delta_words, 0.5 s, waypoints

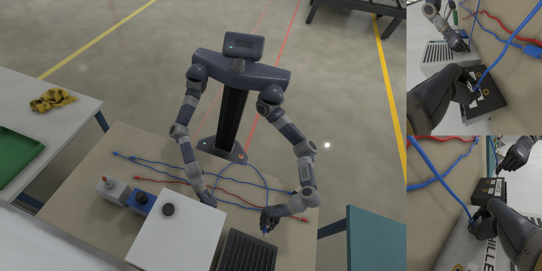R 45 999 245, -25 71 -66, 94 0 -35, 1, tips 18 37 123, 17 61 125, 7 45 63, -10 43 56, -22 42 51. L 309 954 187, -27 67 -69, 93 0 -37, 3, tips 15 -35 124, 16 -60 127, 6 -45 62, -10 -43 56, -22 -42 51. Base. Camera 1058, 3 81 58, 100 -4 0

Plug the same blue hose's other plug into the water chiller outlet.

R left 3 down 1 near 4 tipnear 1 cw 1 close 1t502530485i505467483m500500500r500500500l500500500 L left 1 near 1 tipaway 0 close 3t501485494i502516495m500500500r500500500l501500500 B500500499
